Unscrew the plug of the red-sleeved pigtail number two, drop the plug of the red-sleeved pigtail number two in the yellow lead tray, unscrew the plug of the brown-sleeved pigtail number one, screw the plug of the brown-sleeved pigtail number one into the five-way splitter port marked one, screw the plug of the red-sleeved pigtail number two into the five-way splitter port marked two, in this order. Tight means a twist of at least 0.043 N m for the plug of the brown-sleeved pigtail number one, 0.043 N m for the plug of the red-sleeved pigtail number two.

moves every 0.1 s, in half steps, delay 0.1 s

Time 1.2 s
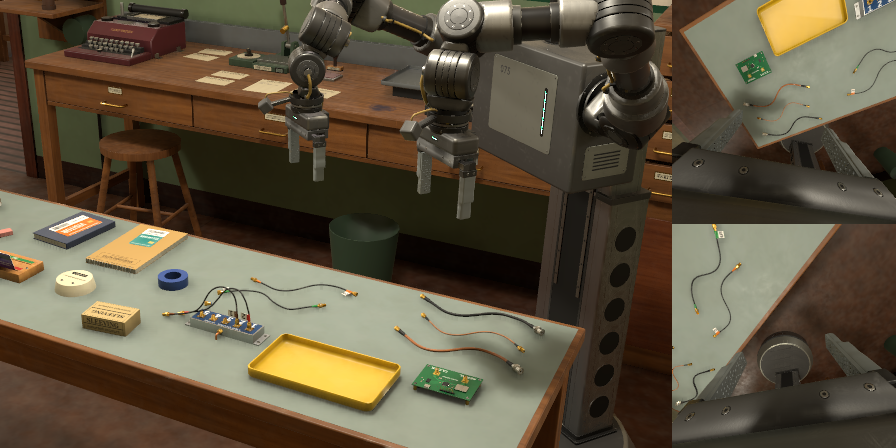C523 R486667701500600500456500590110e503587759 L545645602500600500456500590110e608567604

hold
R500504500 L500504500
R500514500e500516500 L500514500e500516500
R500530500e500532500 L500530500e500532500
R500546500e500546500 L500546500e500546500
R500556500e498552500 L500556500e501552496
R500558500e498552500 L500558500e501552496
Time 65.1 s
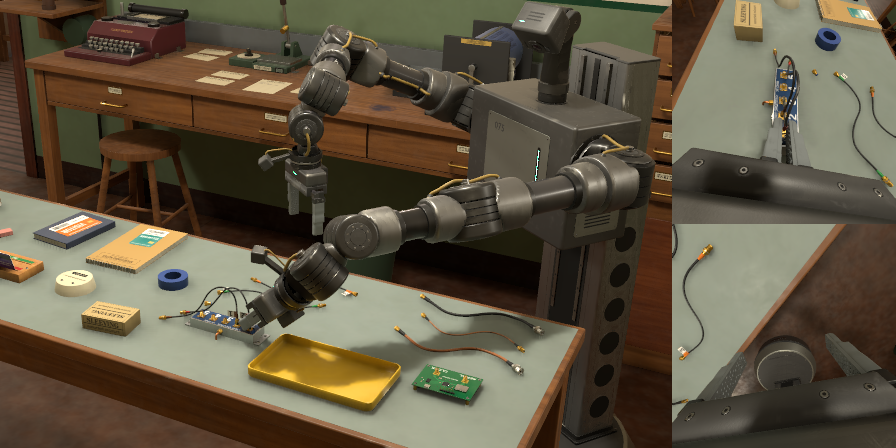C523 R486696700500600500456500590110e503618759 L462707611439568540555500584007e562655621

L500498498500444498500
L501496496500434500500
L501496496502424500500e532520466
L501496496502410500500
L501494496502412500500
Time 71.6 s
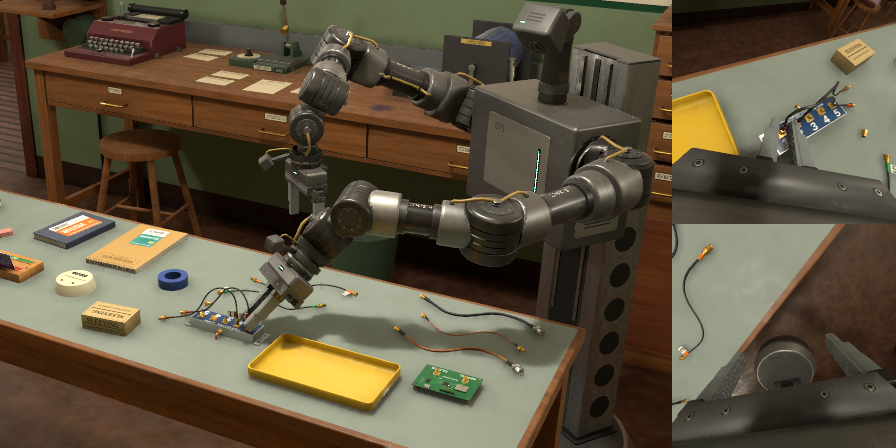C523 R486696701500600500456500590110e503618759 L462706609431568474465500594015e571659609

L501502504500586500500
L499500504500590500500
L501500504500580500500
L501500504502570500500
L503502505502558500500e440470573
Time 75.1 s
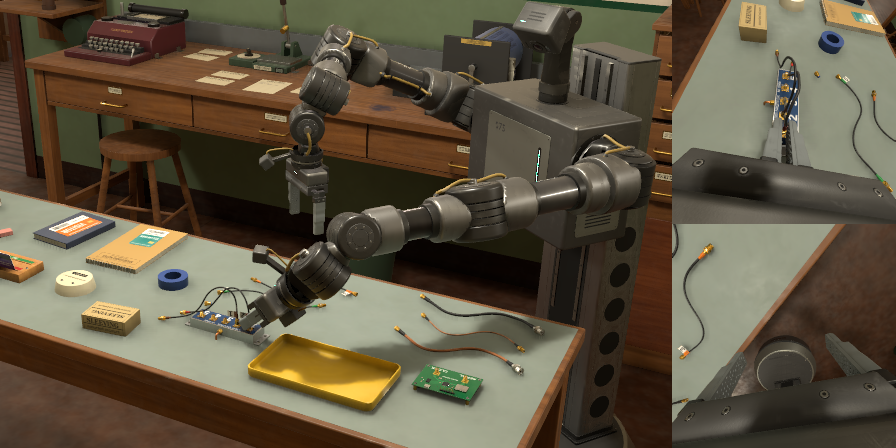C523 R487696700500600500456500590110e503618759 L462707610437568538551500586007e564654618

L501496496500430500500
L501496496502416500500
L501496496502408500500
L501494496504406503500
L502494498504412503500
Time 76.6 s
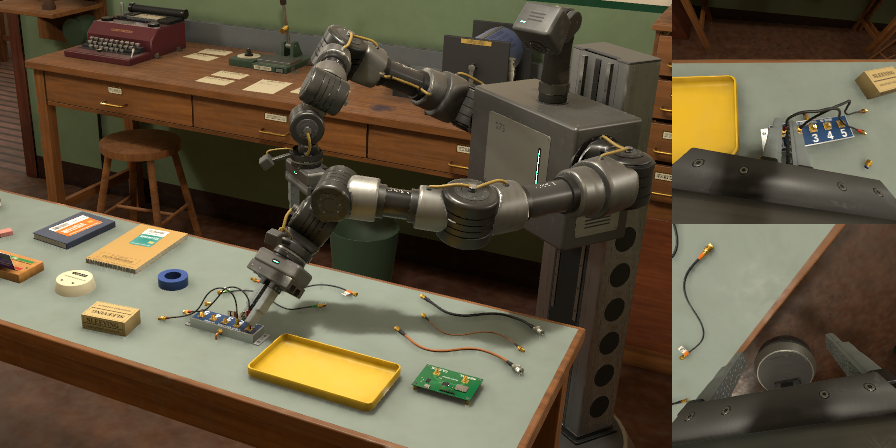C523 R486696700500600500456500590110e503618759 L463705608447568450431500573007e559658625

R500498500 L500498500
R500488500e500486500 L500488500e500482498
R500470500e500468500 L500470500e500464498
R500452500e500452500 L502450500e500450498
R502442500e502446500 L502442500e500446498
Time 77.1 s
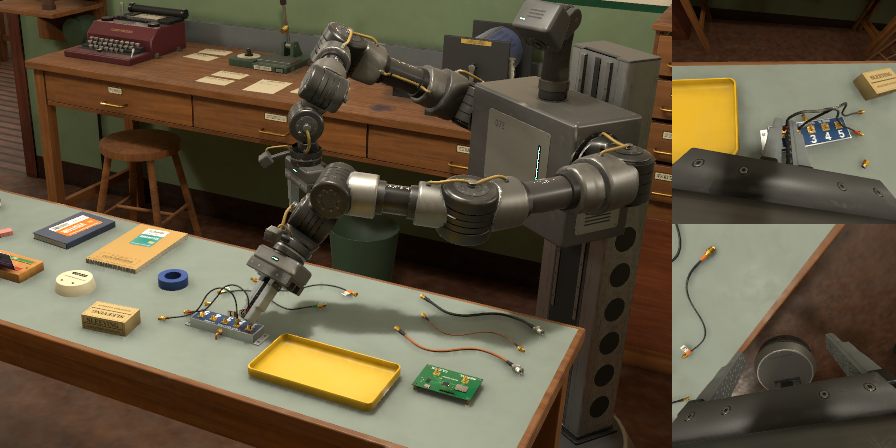C523 R486694700500600500456500590110e503616759 L462703608447568450432500573007e559655625

R502440500e504444501 L500440500e500444500
R500442500e502446500 L500444500e500446500
R500454500e500454500 L500454500e500452498
R500470500e498466500 L500470500e500466498
Le498484500
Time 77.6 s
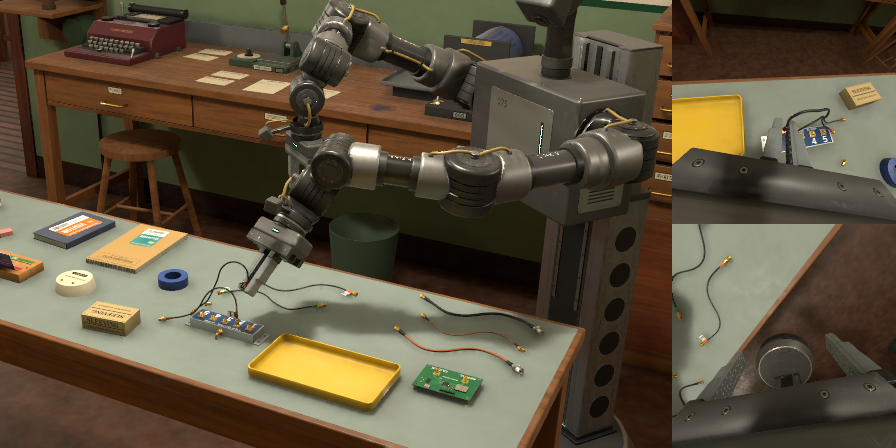C523 R487679700500600500456500590110e503601759 L463688608447568450432500573007e559640625

hold
hold
hold
hold
hold
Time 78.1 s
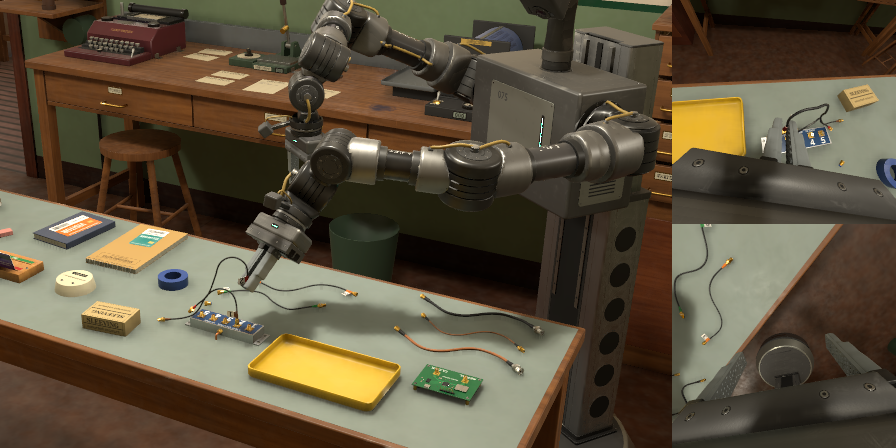C523 R486679700500600500456500590110e503601759 L462688608447568450431500573007e559640625

hold
hold
hold
Le502512498
L500498502e503530495
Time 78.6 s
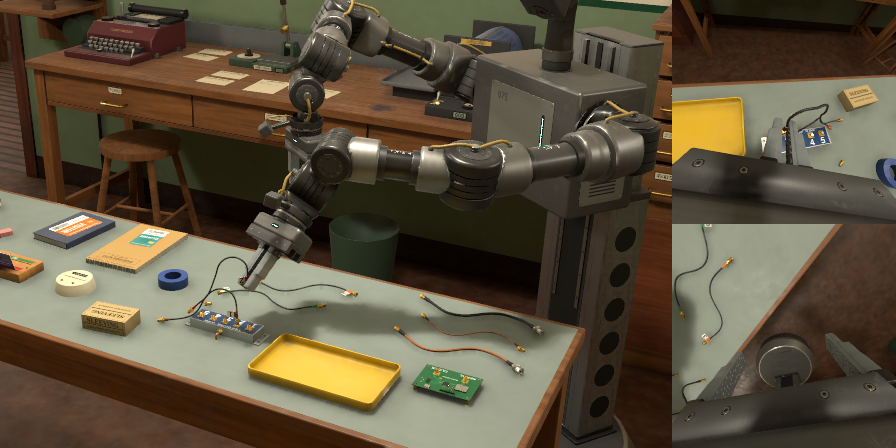C523 R486679701500600500456500590110e503601759 L462688608447568450432500573007e559640625

Le506548493
L500500498500500502500e510558492
Le510562492
Le509558496
L500498500e509560504
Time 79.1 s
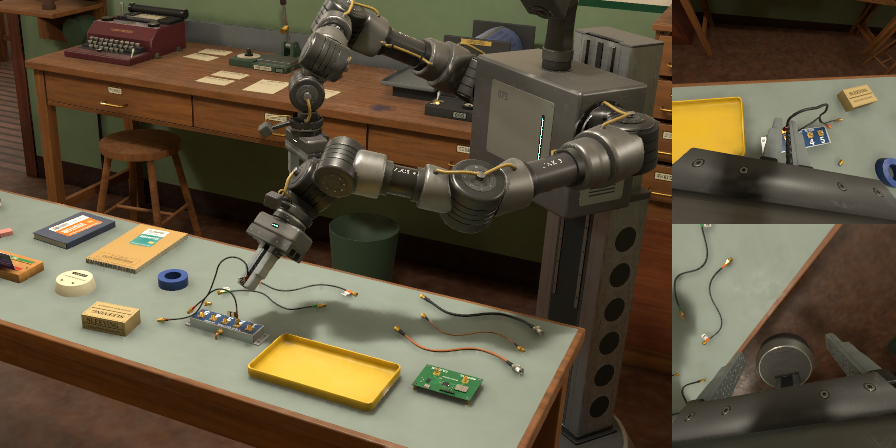C523 R486679701500600500456500590110e503601759 L462688608447568450432500573007e561650624

Le509560506
Le510562510
Le510560512
Le509554516
Le509550516
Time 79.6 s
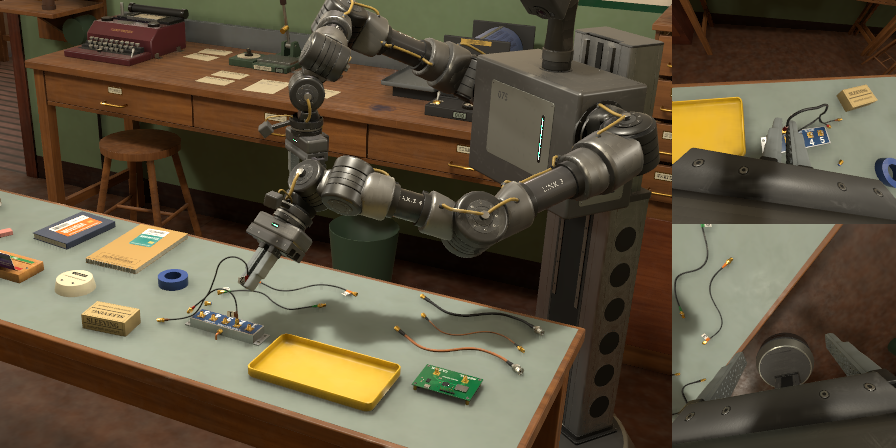C523 R486679700500600500456500590110e503601759 L462688608447569451432500573007e563664626

Le509544516
Le507540518
Le504534519
hold
hold
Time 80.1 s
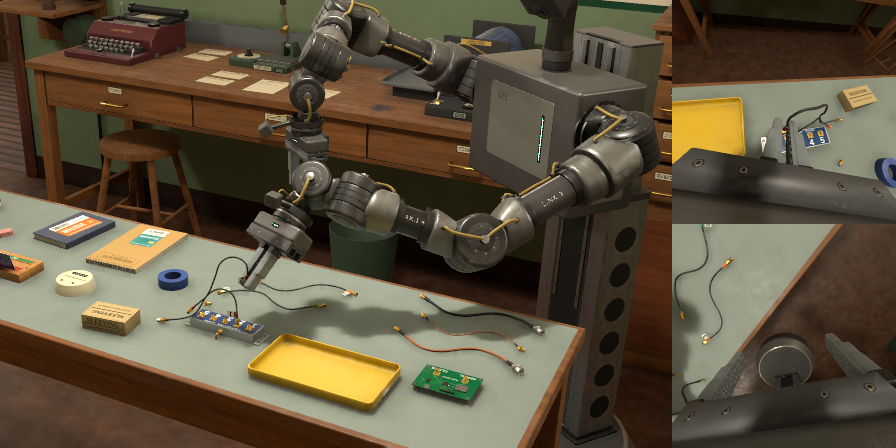C523 R486679701500600500456500590110e503601759 L462688608447569451432499573007e565676630

hold
L504490501500514498500
L506480501500530498500
L508472502502540498500
L508472502502540498500
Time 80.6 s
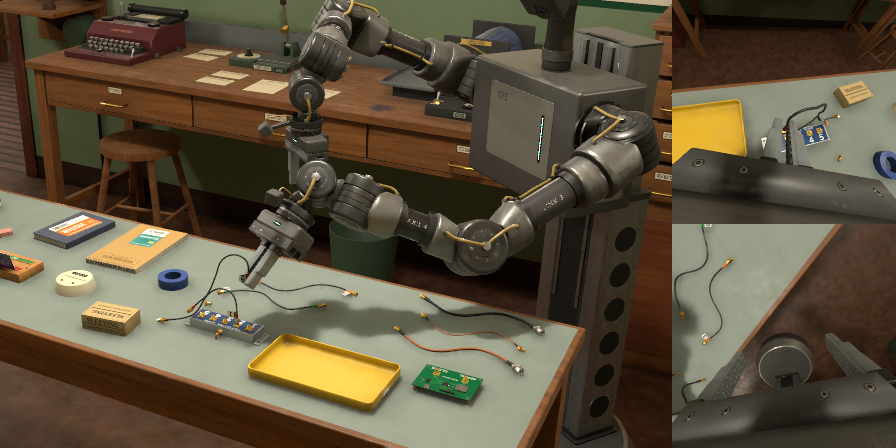C523 R486679701500600500456500590110e503601759 L463686609443569455438500579007e566677630

L510472502503540496500
L512468501501538496500
L519454498501536494500
L528440494502534490500
L537428489503528486500
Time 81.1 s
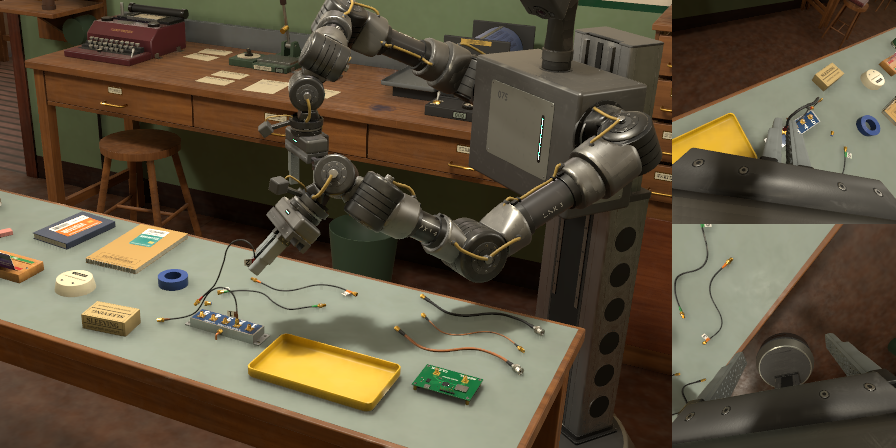C523 R486679700500600500456500590110e503601759 L466677609433571479470500595007e562676636

L541426482502522482500
L539440469500506480500
L533460458499492477500
L526484446495480476500
L517500440493474476500
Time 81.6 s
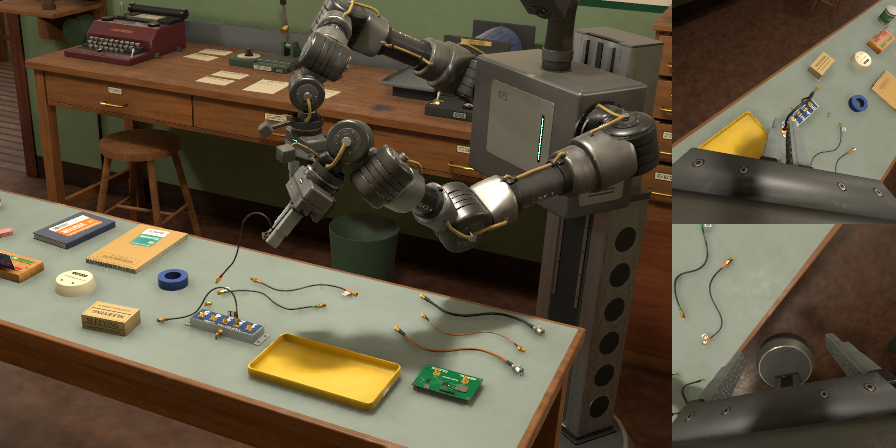C523 R486679701500600500456500590110e503601759 L474664603441580487480502598007e557664637

L506520440494470478500
L497536444494470480500
L489552447496472481500
L484554452495476483500
L489538465496482489500
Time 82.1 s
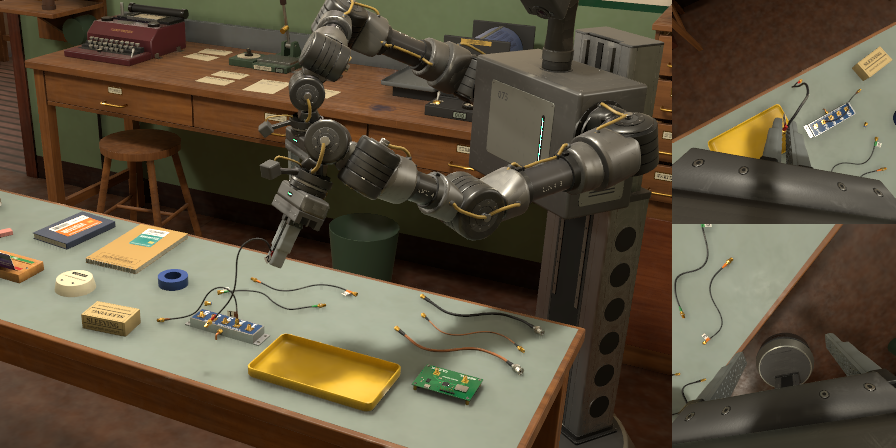C523 R486679701500600500456500590110e503601759 L475671588465589471458513590007e560649625

L495516485
hold
hold
hold
hold
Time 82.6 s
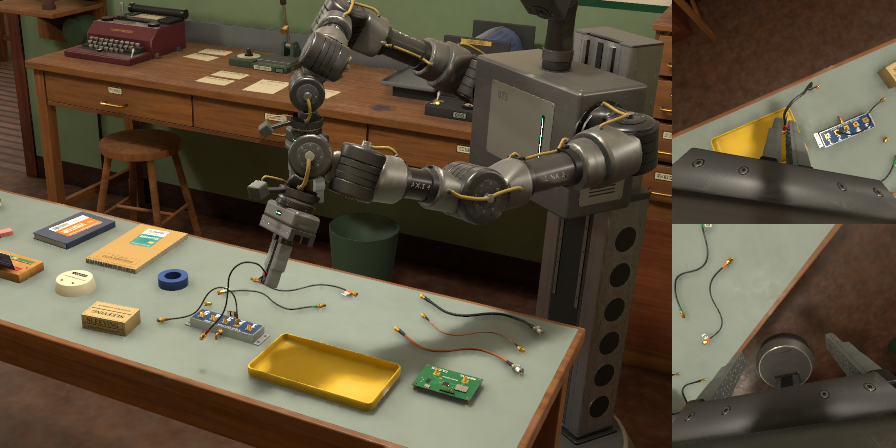C523 R486679701500600500456500590110e503601759 L474674585469589467453516587007e560647624

hold
L500498502
hold
L500498502
hold
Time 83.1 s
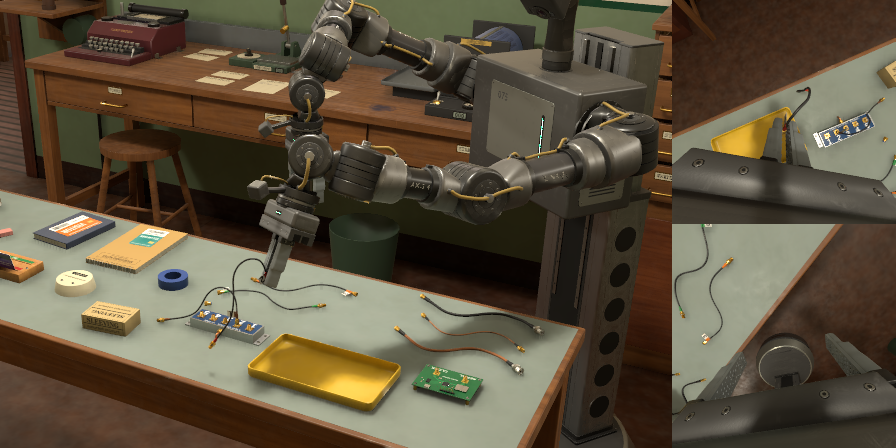C523 R486679700500600500456500590110e503601759 L474674585469589467453516587007e560647624

hold
hold
hold
hold
hold
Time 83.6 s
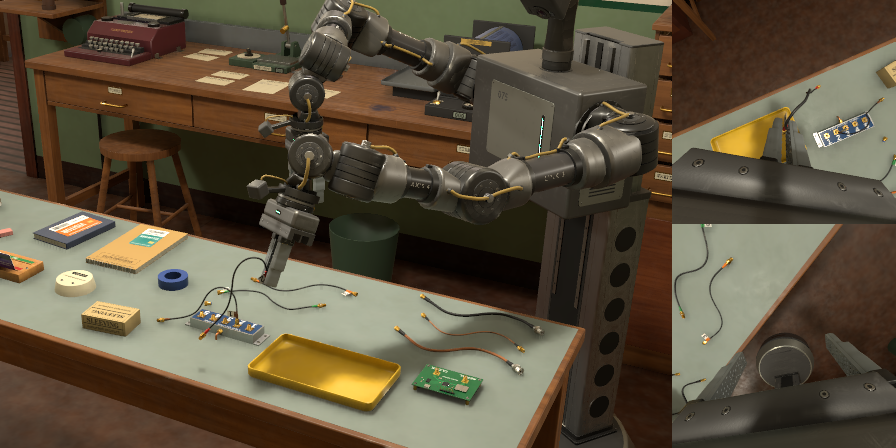C523 R486679701500600500456500590110e503601759 L474674585469589467453516587007e560647624

hold
hold
hold
hold
hold
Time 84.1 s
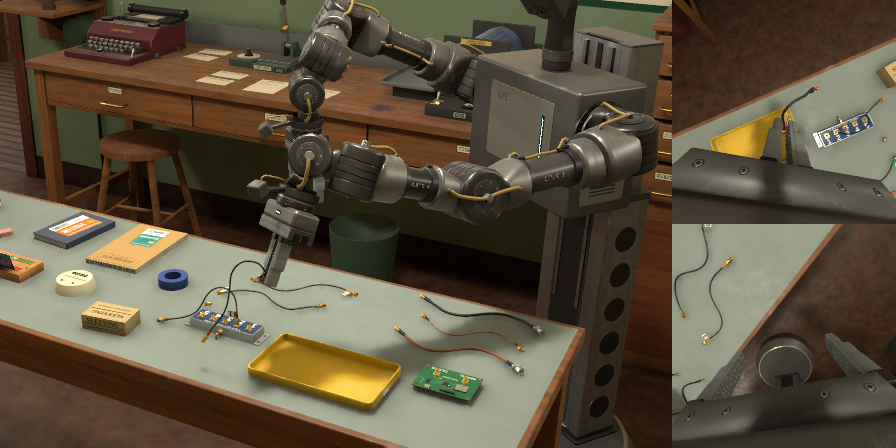C523 R486679701500600500456500590110e503601759 L474674585469589467453516587007e560647624

hold
hold
hold
hold
hold
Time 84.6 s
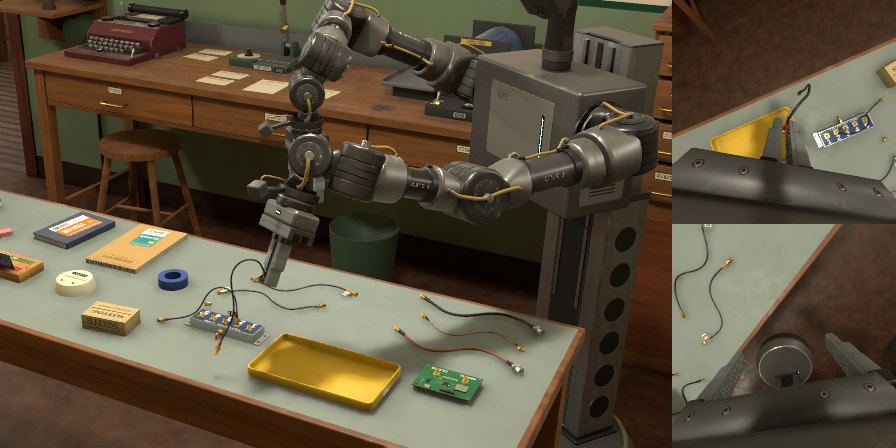C523 R486679701500600500456500590110e503601759 L474674585469589467453516587007e560647624

hold
hold
hold
hold
hold
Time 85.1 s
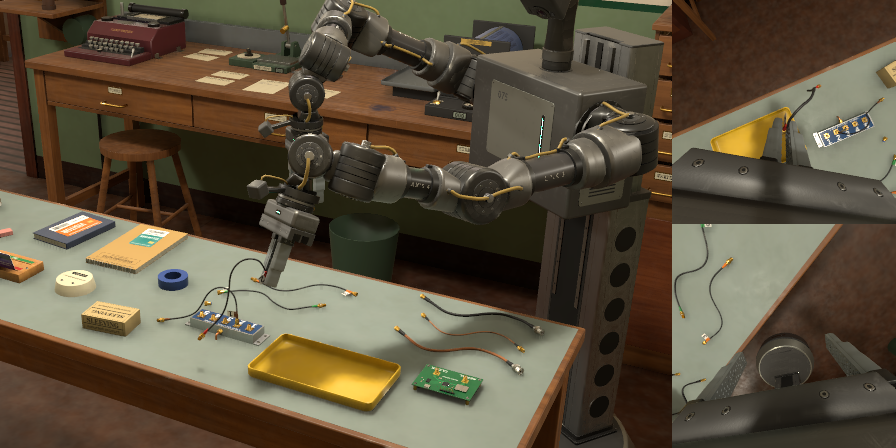C523 R486679701500600500456500590110e503601759 L474674585469589467453516587007e560647624

hold
hold
hold
hold
hold
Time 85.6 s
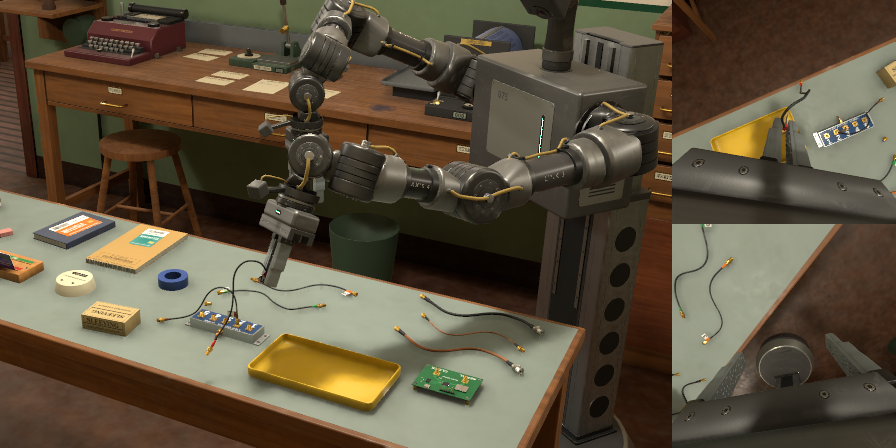C523 R486679701500600500456500590110e503601759 L474674585469589467453516587007e560647624

hold
hold
hold
hold
hold
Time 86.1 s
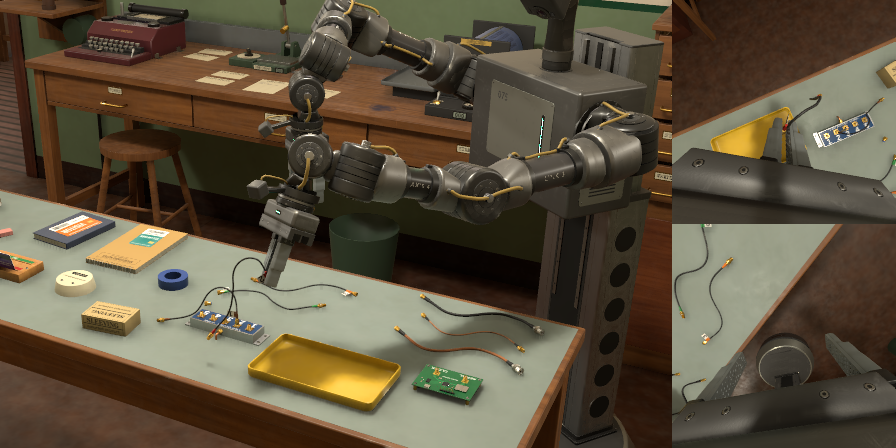C523 R486679701500600500456500590110e503601759 L474674585469589467453516587007e560647624

hold
hold
hold
hold
hold
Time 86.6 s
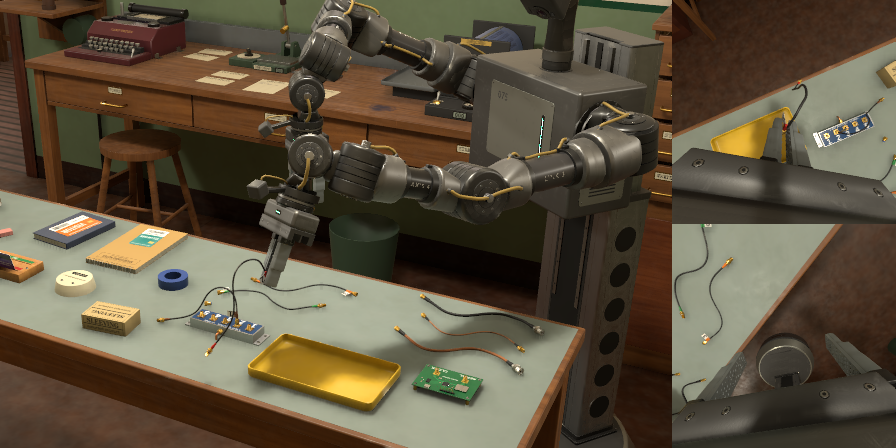C523 R486679701500600500456500590110e503601759 L474674585469589467453516587007e560647624

hold
hold
hold
hold
hold
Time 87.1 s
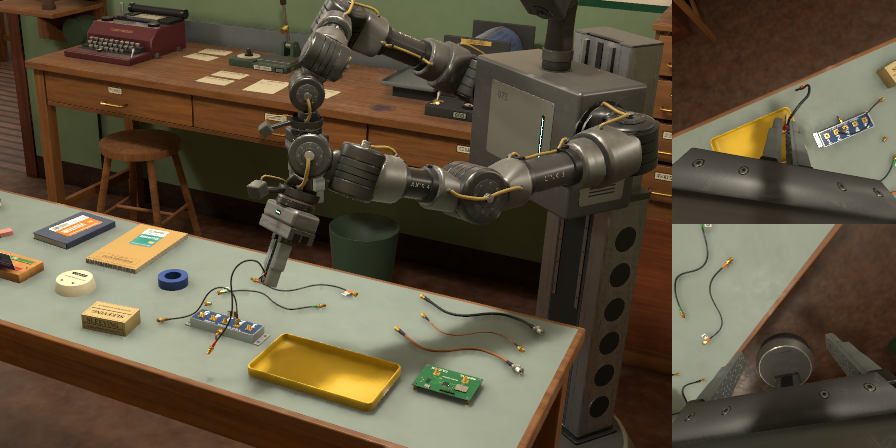C523 R486679701500600500456500590110e503601759 L474674585469589467453516587007e560647624

hold
hold
hold
hold
hold
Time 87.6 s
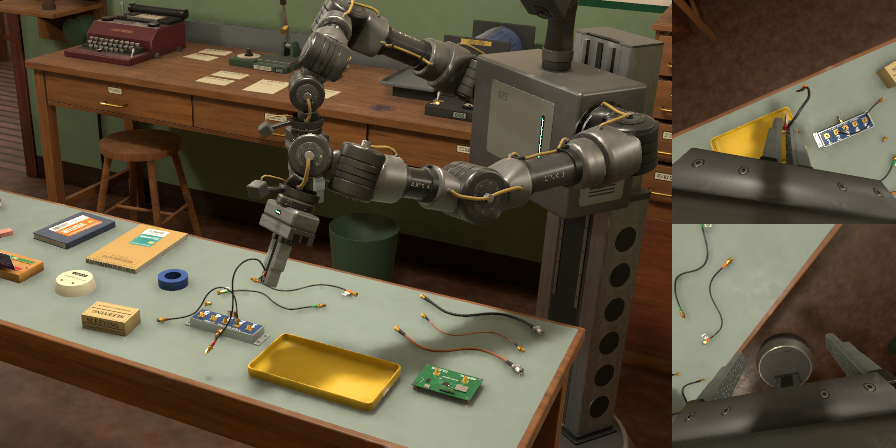C523 R486679701500600500456500590110e503601759 L474674585469589467453516587007e560647624

hold
hold
hold
hold
hold
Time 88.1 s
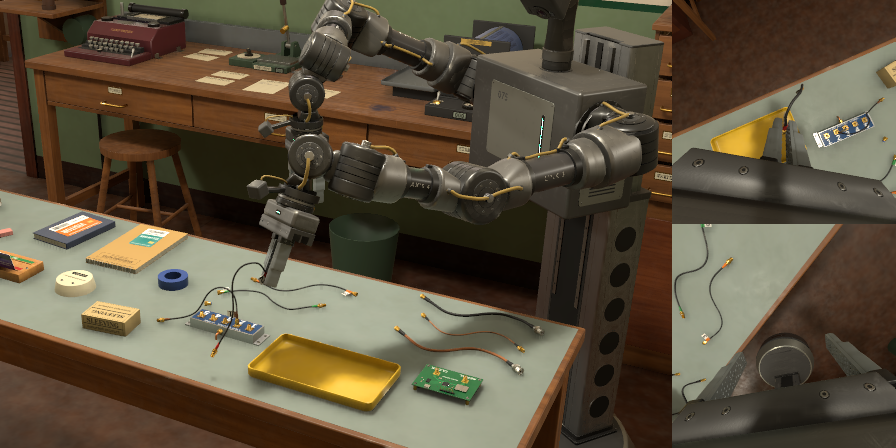C523 R486679701500600500456500590110e503601759 L474674585469589467453516587007e560647624

hold
hold
hold
hold
hold
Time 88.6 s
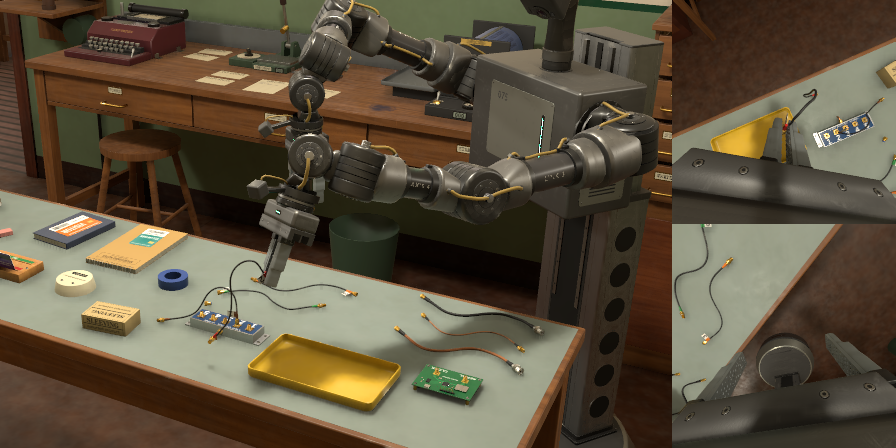C523 R486679701500600500456500590110e503601759 L474674585469589467453516587007e560647624

hold
hold
hold
hold
hold
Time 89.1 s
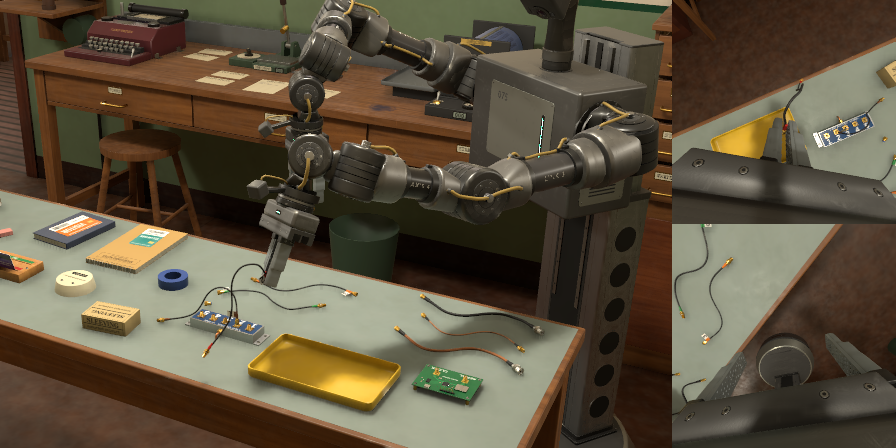C523 R486679701500600500456500590110e503601759 L474674585469589467453516587007e560647624

hold
hold
hold
L506524501502500498500
L511550504506502499500
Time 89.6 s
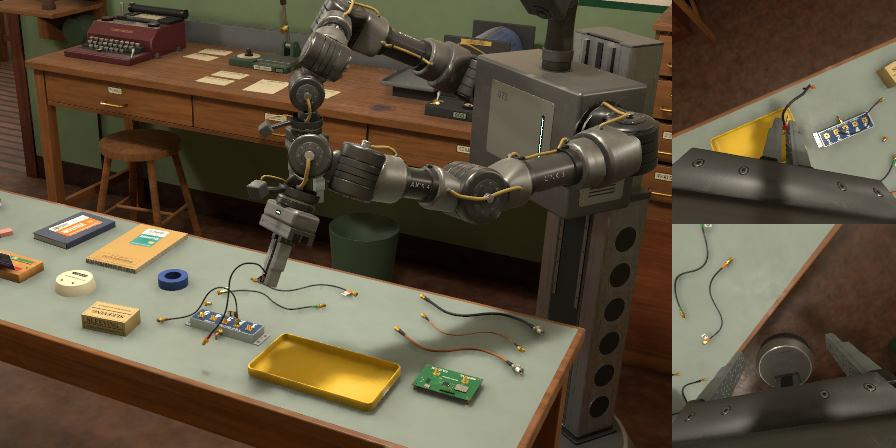C523 R486679701500600500456500590110e503601759 L474674585469589467453516587007e560648624

L517570506506502499500
L517570506506502499500
L517566506506502499500
L519562506508502500500
L523558507513504499500
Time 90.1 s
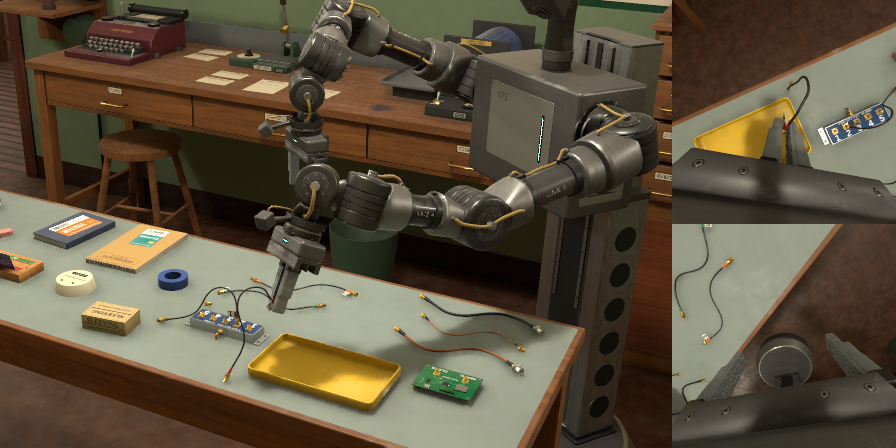C523 R486679700500600500456500590110e503601759 L477688586469591472455512588007e562660624

L527554508515508499500
L529550510515510497500
L528550512517510497500
L528546512517512497500
L527542510516512499500
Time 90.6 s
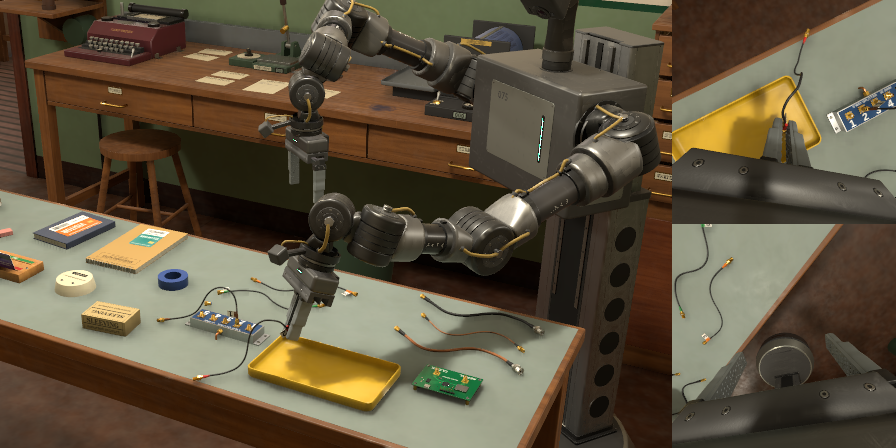C523 R486679700500600500456500590110e503601759 L484702589469594485460502592007e566671625

L525536509513510499500
L521530506513508497500
L519524508511506496500
L515520505509506498500
L511512504
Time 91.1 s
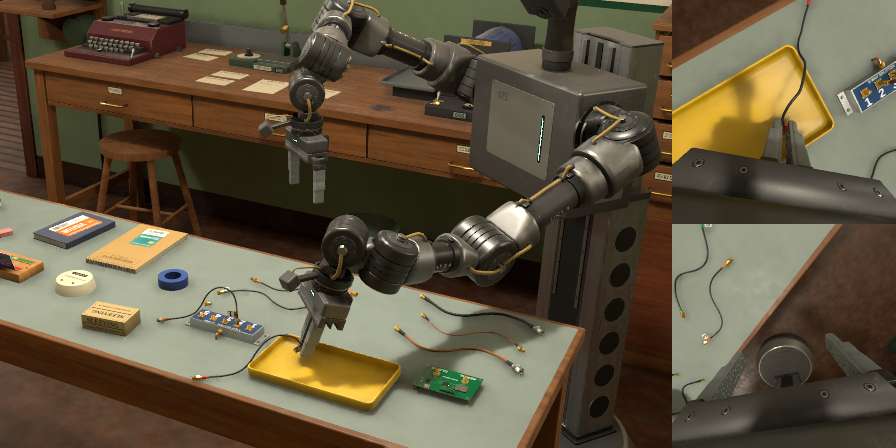C523 R486679701500600500456500590110e503601759 L490711591470595499468491594007e567677626

L504504501502502498500
hold
hold
hold
hold
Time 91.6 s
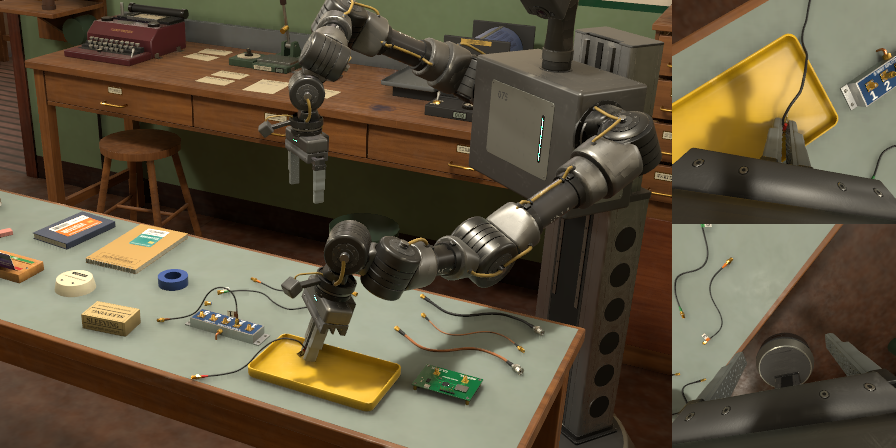C523 R486679701500600500456500590110e503601759 L490712591471596501469489595007e567677626

hold
L502500498
hold
hold
hold
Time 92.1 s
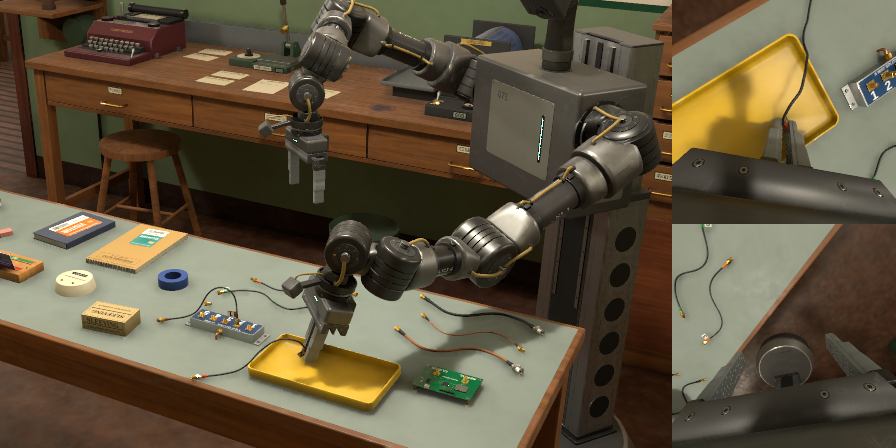C523 R486679701500600500456500590110e503601759 L491712591471596501469489595007e568677626

L507496497498502500500
L513494495496504499500
L516496493496506497500
L516500493497508495500
L511502494
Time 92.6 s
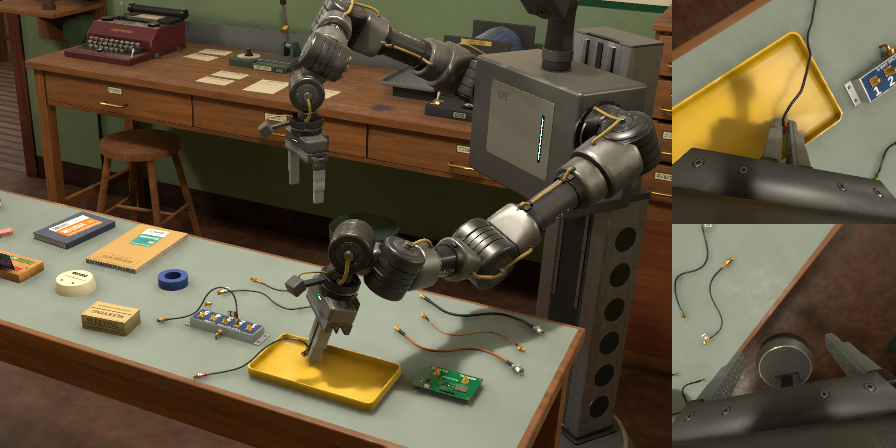C523 R486679701500600500456500590110e503601759 L493711590472596500472491596007e568677626

L509504496
hold
hold
hold
hold
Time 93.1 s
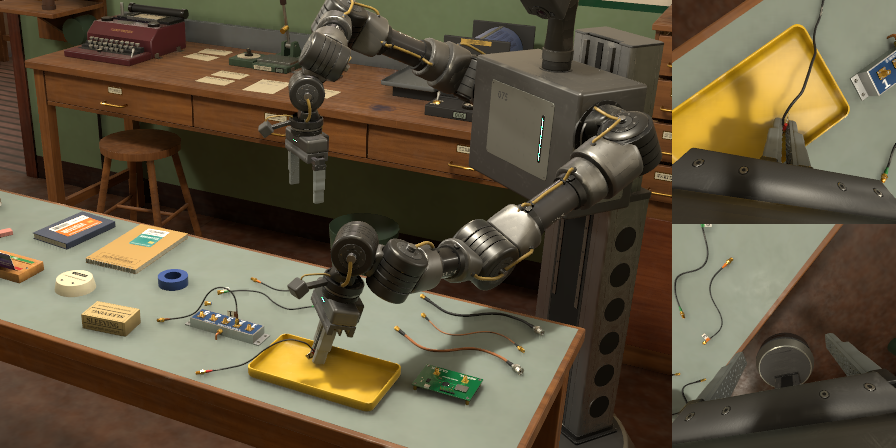C523 R486679700500600500456500590110e503601759 L494712589473596500474492596007e568678626

L500500500
hold
hold
L500500500498500500510
hold
L500500500500500500500
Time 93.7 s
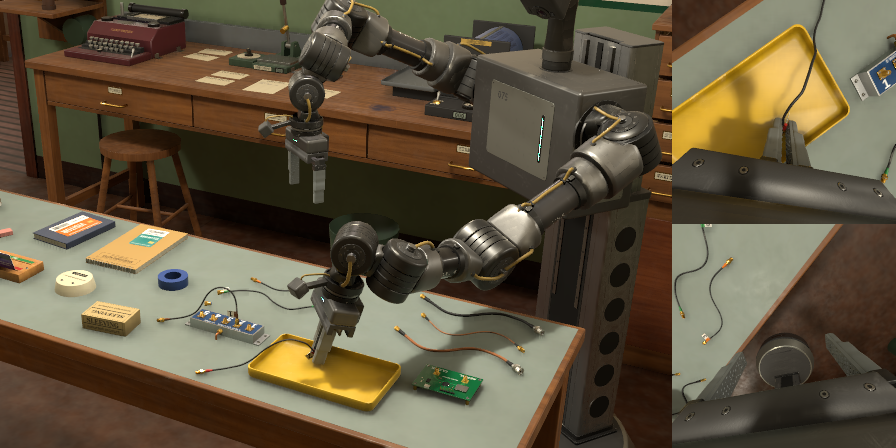C523 R486679700500600500456500590110e503601759 L494712589473596500474493596007e568678626

hold
hold
hold
hold
hold
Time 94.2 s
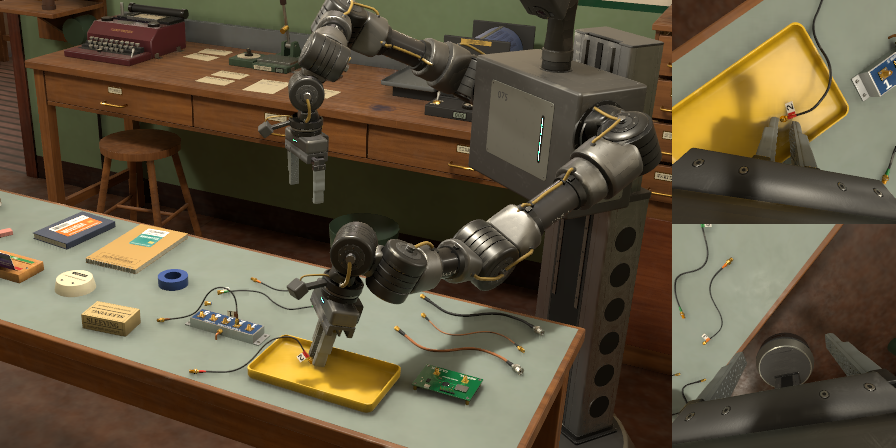C523 R486679700500600500456500590110e503601759 L494712589473596500474493596017e568678626

hold
hold
hold
hold
hold
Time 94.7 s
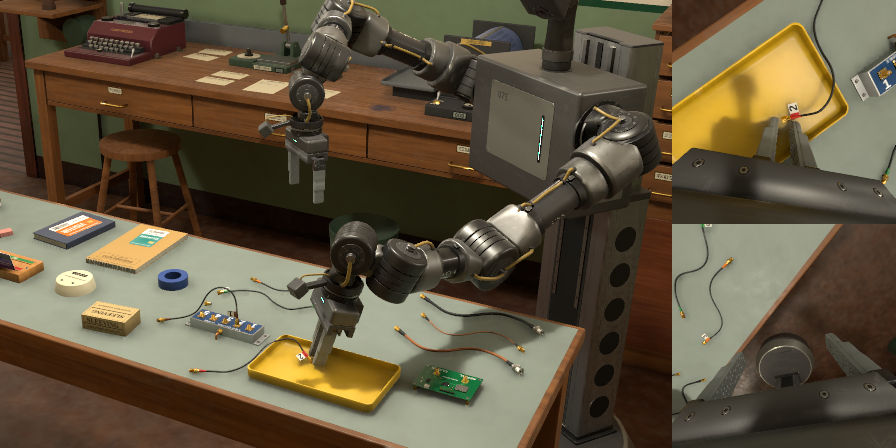C523 R486679700500600500456500590110e503601759 L494712589473596500474493596017e568678626

hold
hold
hold
hold
hold
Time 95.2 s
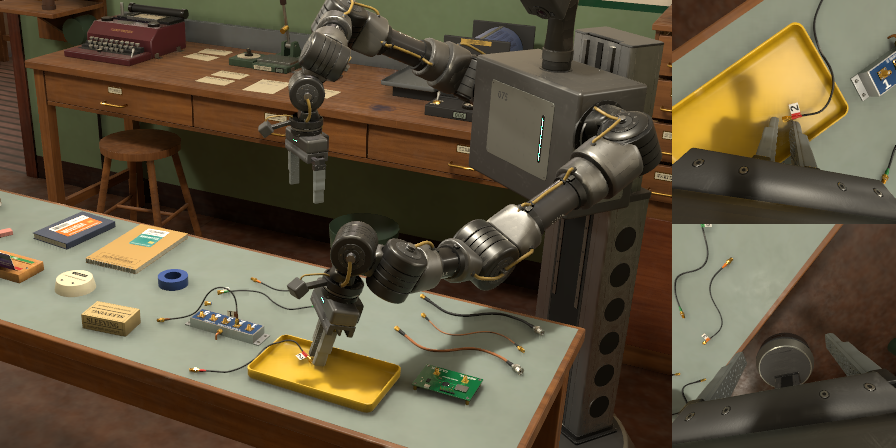C523 R486679701500600500456500590110e503601759 L494712589473596500474493596017e568678626

hold
hold
hold
hold
hold
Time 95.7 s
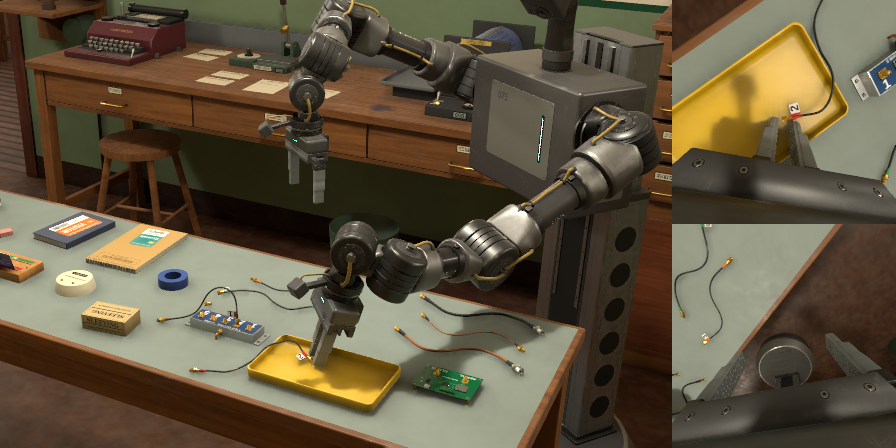C523 R486679701500600500456500590110e503601759 L494712589473596500474493596017e568678626

hold
hold
hold
hold
L504486503
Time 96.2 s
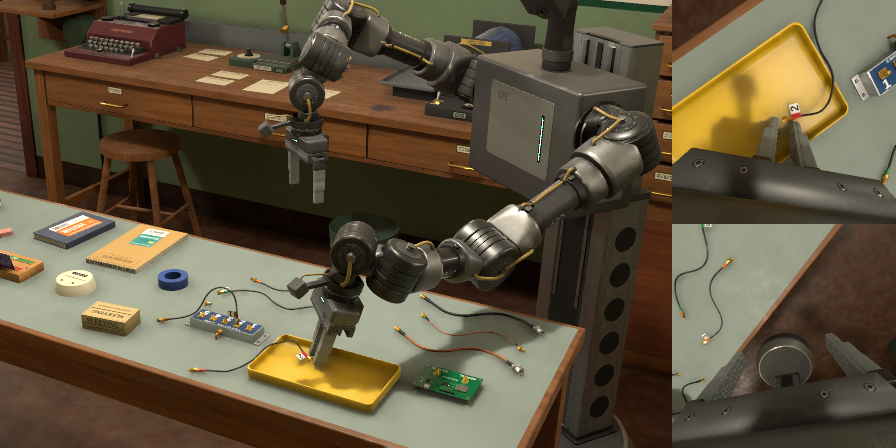C523 R486679701500600500456500590110e503601759 L494712589473596500474493596017e568678626

L505476503
L504478503498500502500
L502490502e497490495
L502494502498502500503e498484491
L499476506497502505500
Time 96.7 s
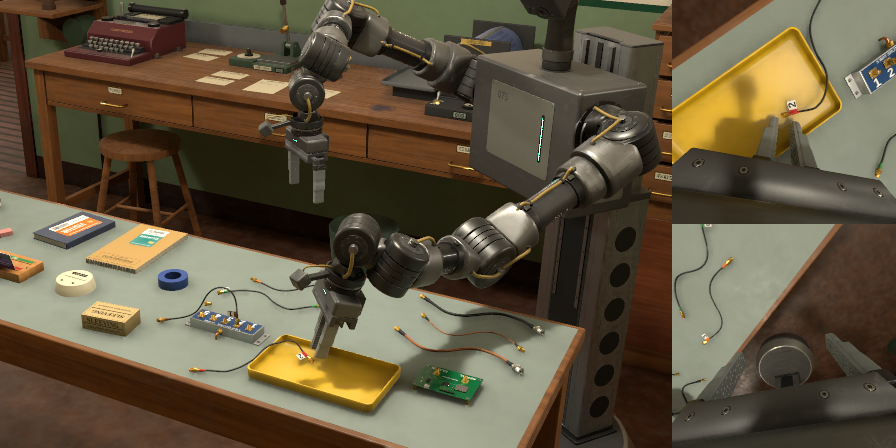C523 R486679701500600500456500590110e503601759 L495709590472596499474493596017e567677627

L493454515492504511505
L480440526488506518500
L468438536485510521500
L451450547488516526500
L439464555492520529504
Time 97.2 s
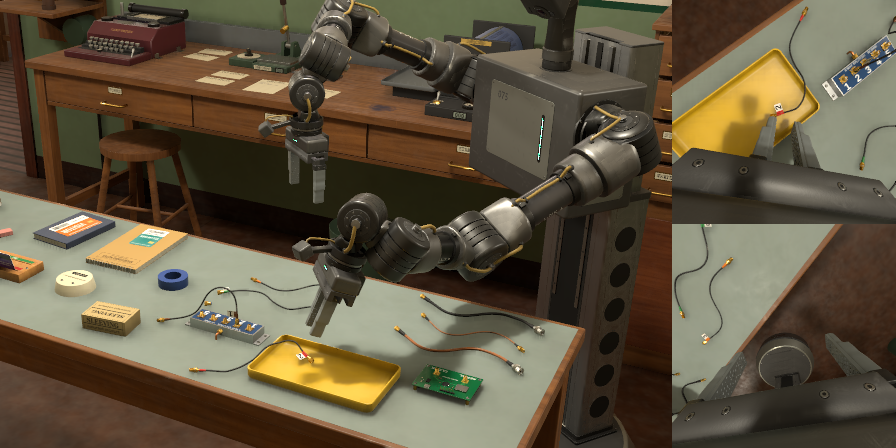C523 R486679701500600500456500590110e503600759 L492698594462592493478498598022e564677633

L431478557495522532500
L429488555498520530500
L431504547498518528500
L433520535499514524500
L435530527499512522500
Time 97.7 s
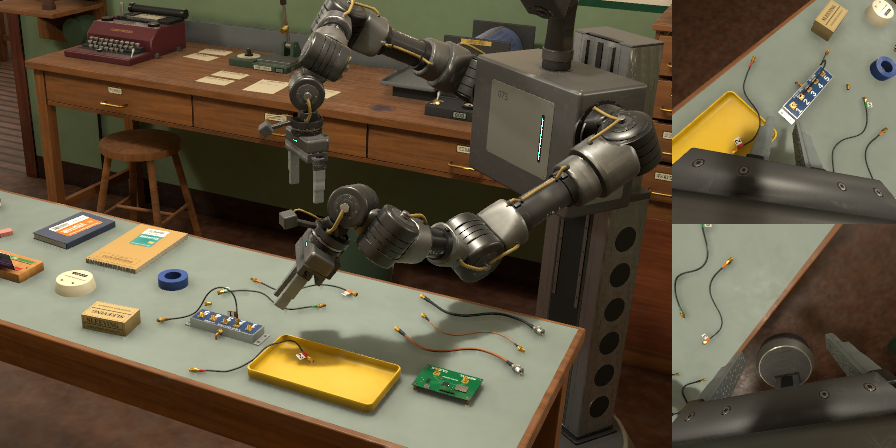C523 R486679701500600500456500590110e503600759 L476693607441580497495500600026e564680636

L440534522500510518497
L447534520501508516500
L456530513501506515494
L468528508
L475524501501500506496
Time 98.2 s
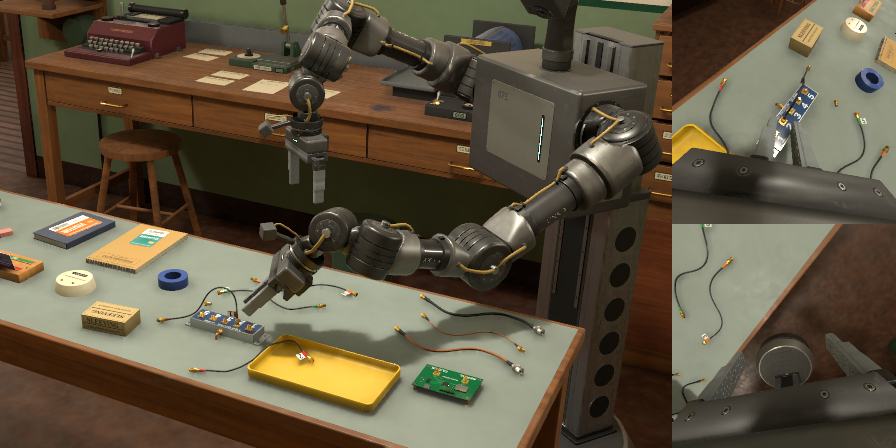C523 R486679701500600500456500590110e503600759 L462701612430571502503500600020e567682632

L480524498499500506500
L482522498
L488516499
hold
hold
